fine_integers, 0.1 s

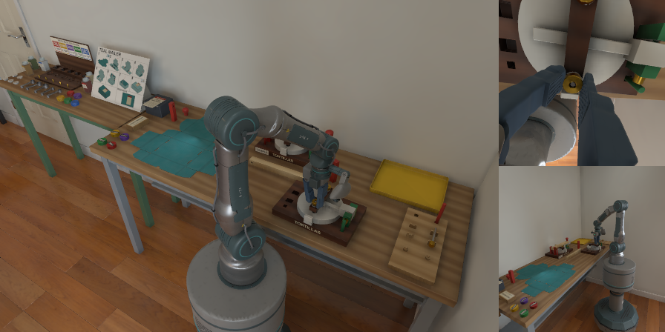R 333 -110 103, 0 -5 -100, -6 -100 5, 24. Base. Camera -508 -497 987, 60 50 -62, 63 -78 -2
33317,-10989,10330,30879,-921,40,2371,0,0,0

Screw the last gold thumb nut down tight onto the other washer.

33317,-10986,10330,30881,-921,24,3384,6,-9,0
